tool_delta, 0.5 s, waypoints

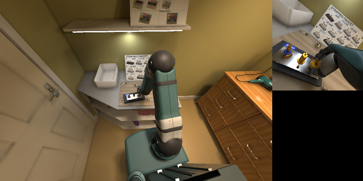R 28 746 549, -13 99 2, -4 -3 100, 27, tips 13 23 124, 24 65 126, 6 66 125. Base. Head -12 52. Camera 821, 0 78 62, 100 0 0

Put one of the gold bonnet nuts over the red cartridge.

R497495503470572566485t503517496i498491497m500492497 B500500500
